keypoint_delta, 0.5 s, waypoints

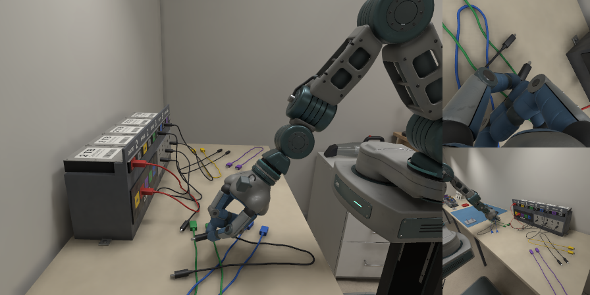R -6 370 504, -62 76 -18, -27 1 96, 0, tips 0 -5 155, -23 0 95, 0 10 155, 16 0 125. Base. Camera 434, 1 33 95, 100 -3 0

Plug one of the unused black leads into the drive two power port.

R526473496495497508497497509t500514491i499500503m500484490r504500495 B500500500
